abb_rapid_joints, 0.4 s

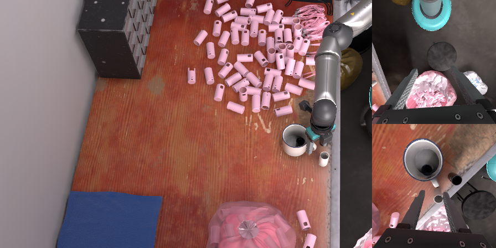R joints 71 53 -62 54 73 -93 -37, 478 -433 95, 0 -1 -100, -57 82 -1, 44. L joints 101 21 -84 107 102 -96 87, 339 -8 231, 0 0 -100, 0 100 0, 80. Torso joints 149. Camera 1262 -553 1720, -45 -17 -88, -13 98 -12
T_ROB_R: MoveAbsJ [70.7,52.8,-62.4,54.2,73.2,-92.6,-36.6], vmax, fine, tool0;
T_ROB_R: g_MoveTo 43.5;
T_ROB_L: MoveAbsJ [100.6,20.8,-84.4,106.5,102.2,-96.1,86.8], vmax, fine, tool0;
T_ROB_L: g_MoveTo 80.0;
Set_torso [148.8];

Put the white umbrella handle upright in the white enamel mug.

T_ROB_R: MoveAbsJ [70.6,48.0,-61.9,52.1,71.4,-92.2,-23.4], vmax, fine, tool0;
